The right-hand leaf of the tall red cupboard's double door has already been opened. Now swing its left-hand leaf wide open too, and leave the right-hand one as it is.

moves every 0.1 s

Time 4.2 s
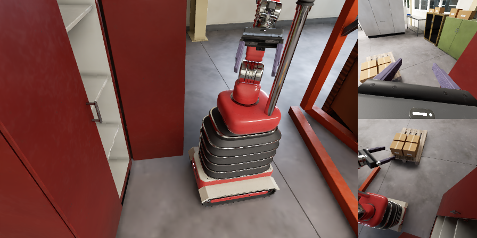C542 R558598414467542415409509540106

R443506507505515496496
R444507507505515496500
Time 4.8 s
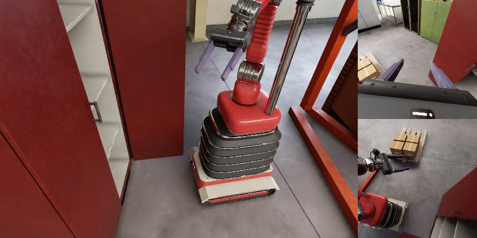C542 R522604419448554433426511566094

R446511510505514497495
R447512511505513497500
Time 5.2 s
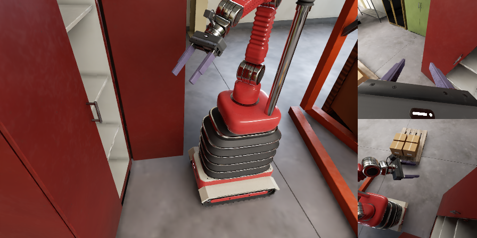C542 R500610424441561447440510579085

R449516513504512497496
R450517513504512497500
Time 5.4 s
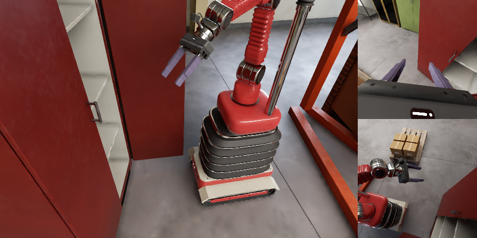C542 R489614427438564454447509584081

R451518514504511498496
R452520515504510498500
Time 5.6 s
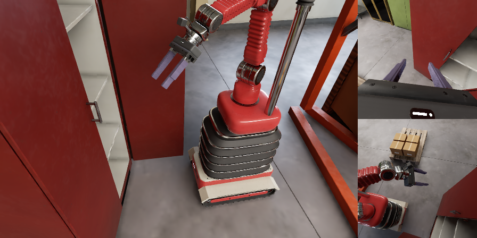C542 R479618430436567461454508588077

R453521516504510498496
R453521515503510498500
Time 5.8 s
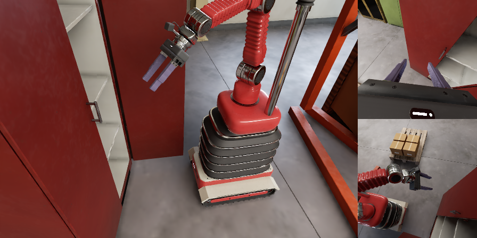C542 R468623433435569468461506592073

R454522515503509498495
R456524517503508498500
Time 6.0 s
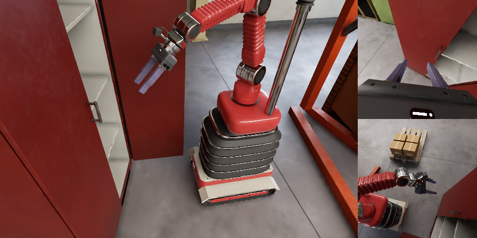C542 R459628436435571473467505594068

R457525518503508498496
R458526518502507499500
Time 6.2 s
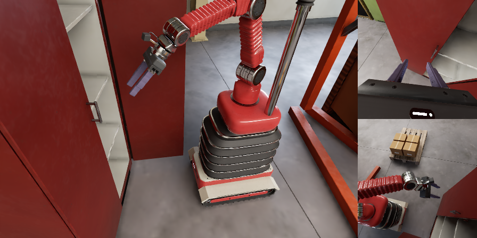C542 R449634440435573478472504596064

R459528517502506499496
R460529518502506499500
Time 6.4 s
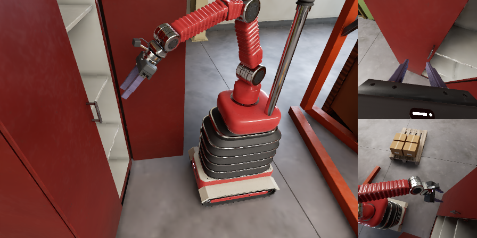C542 R441640444435574482476503597060

R461530518502505499496
R463532519502504499500
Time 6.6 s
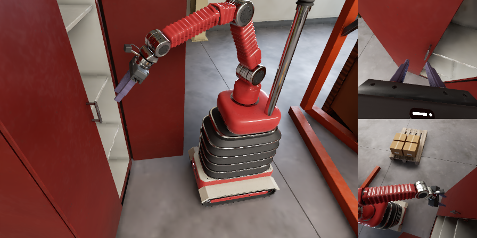C542 R432647448435575485480502598056

R465533519502504499500
R468532517501503500500
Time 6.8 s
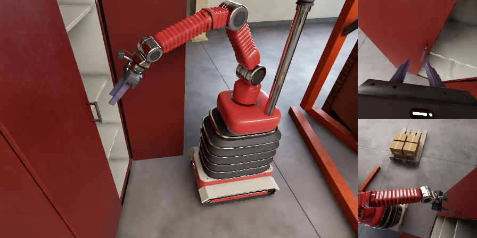C542 R425655452436576488482500598056

R471530514500502501500
R477526512
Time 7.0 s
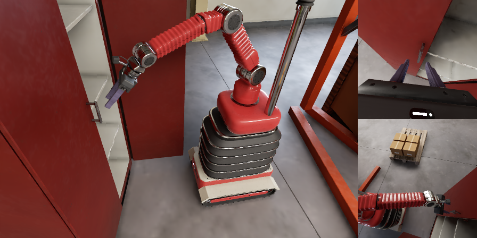C542 R419661455435575489484500599056

R483521507500501500500
R489512503
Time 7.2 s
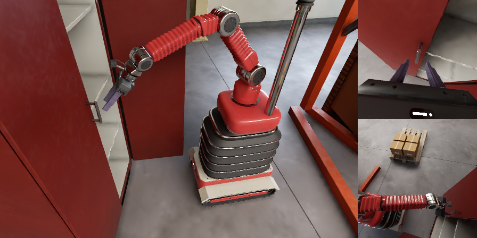C542 R415665456436576489484500599056

R494506500
R498501500
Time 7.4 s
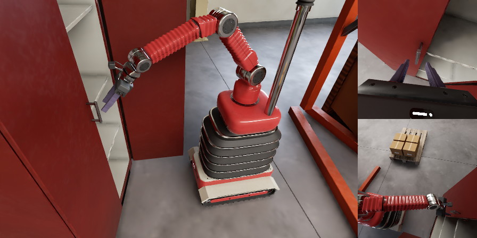C542 R414667456435576489484500599056

R500500500
hold
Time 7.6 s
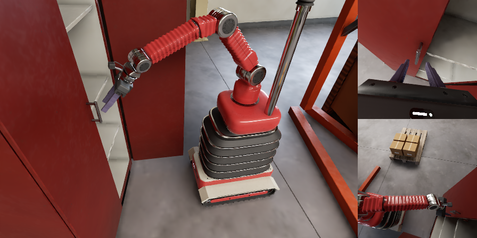C542 R414667456435575489484500599056

hold
hold
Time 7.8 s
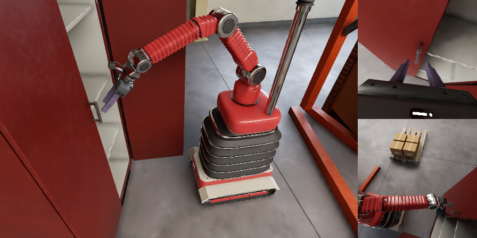C542 R414667456435575489484500599056

hold
hold
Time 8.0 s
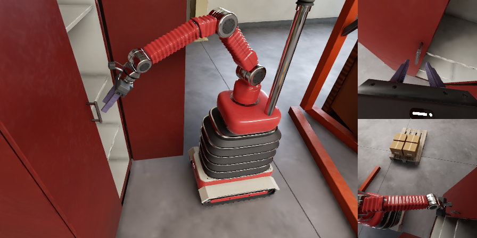C542 R414667456435575489484500599056

R501497500
hold
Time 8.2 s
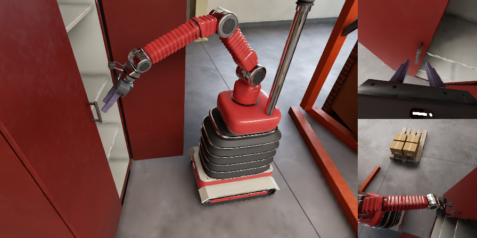C542 R414666456435575489484500599056

hold
hold
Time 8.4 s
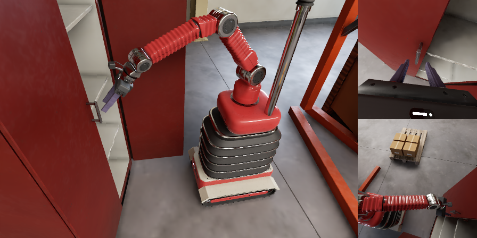C542 R415666456435575489484500599056

R494504499
R488510497
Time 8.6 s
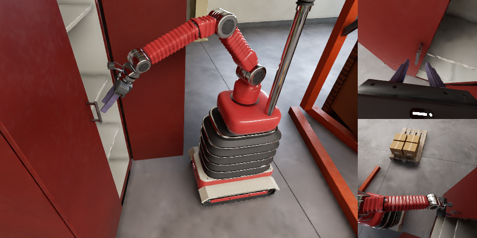C542 R413668456435576489484500599056

R482516496
R480518496500500500496
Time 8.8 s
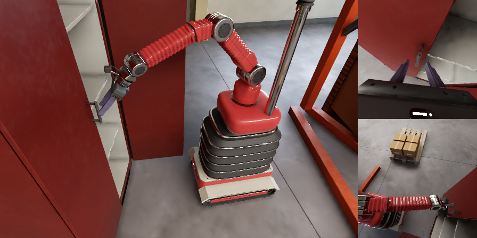C542 R409672455436576489484500599056

R481519497
R486515498500500501460
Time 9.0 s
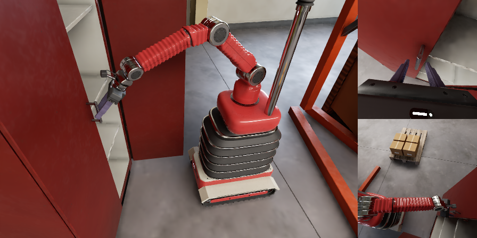C542 R405676454436576490484500599056

R491509499500500501460
R495505500500500500460
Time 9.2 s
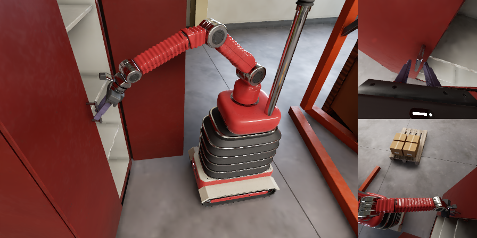C542 R403678454435576490484500599038

R497501500500500500460
R499499500500500501467
